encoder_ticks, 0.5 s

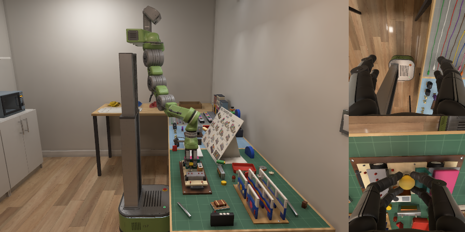R joints 65 18 22 53 143 114 -13, 292 -645 878, 0 0 -100, -1 100 0, 15, tips 18 -16 146, 18 15 146, -18 16 146, -18 -16 146. L joints 92 -26 65 77 68 -157 157, 68 547 1006, 0 0 -100, 100 1 0, 126, tips 18 74 147, 18 -74 147, -18 -74 147, -18 74 147. Torso joints 829. Base. Camera 174 -1763 1407, 3 97 -24, 100 -3 0
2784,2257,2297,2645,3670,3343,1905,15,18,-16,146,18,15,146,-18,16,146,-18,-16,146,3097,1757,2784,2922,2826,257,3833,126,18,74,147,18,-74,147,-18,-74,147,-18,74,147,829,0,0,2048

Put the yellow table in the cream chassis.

2785,2264,2283,2638,3682,3319,1917,15,18,-15,147,19,16,146,-17,16,147,-17,-16,146,3096,1757,2784,2923,2826,257,3834,126,18,74,147,18,-74,147,-18,-74,147,-18,74,147,829,0,0,2048
